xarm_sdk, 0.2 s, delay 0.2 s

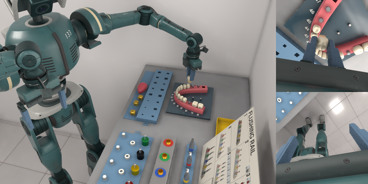R 358 -213 371, 0 0 -100, 0 -100 0, 110. L 406 553 122, 0 -1 -100, 88 -47 0, 23. Base. Camera 982 -467 923, -54 58 -62, 74 67 -3
right.set_servo_cartesian([358.0, -212.5, 370.9, -180.0, -0.1, 0.0])
right.set_gripper_position(850)
left.set_servo_cartesian([406.1, 552.7, 122.1, 179.8, 0.3, 62.2])
left.set_gripper_position(174)
base.move(0.0, 0.0, 0.0)

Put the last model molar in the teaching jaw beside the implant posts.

right.set_servo_cartesian([358.2, -212.6, 370.4, -180.0, 0.0, 0.0])
left.set_servo_cartesian([454.3, 617.4, 101.6, 180.3, -0.4, 39.6])
left.set_gripper_position(0)
